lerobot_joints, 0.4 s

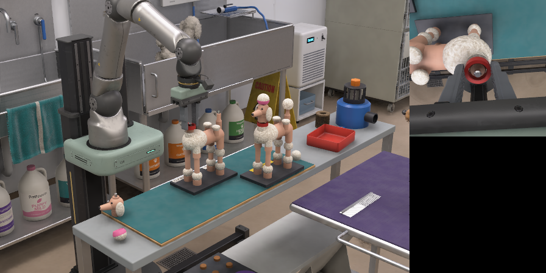R joints 4 15 -1 95 0 70 -6, 524 -47 222, 0 0 -100, 0 -100 0, 34. Torso joints 484. Base. Camera 1759 -1241 867, -65 66 -37, 72 70 -1
{"j1.pos": 4.4, "j2.pos": 15.1, "j3.pos": -1.4, "j4.pos": 94.7, "j5.pos": 0.4, "j6.pos": 70.3, "j7.pos": -5.8, "grip.pos": 30, "t1.pos": 483.8, "forward.pos": 0.0, "left.pos": 0.0, "turn_left.pos": 0.0}

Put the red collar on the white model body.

{"j1.pos": 4.4, "j2.pos": 15.5, "j3.pos": -1.4, "j4.pos": 96.0, "j5.pos": 0.4, "j6.pos": 68.5, "j7.pos": -5.8, "grip.pos": 20, "t1.pos": 483.8, "forward.pos": 0.0, "left.pos": -0.1, "turn_left.pos": 0.0}
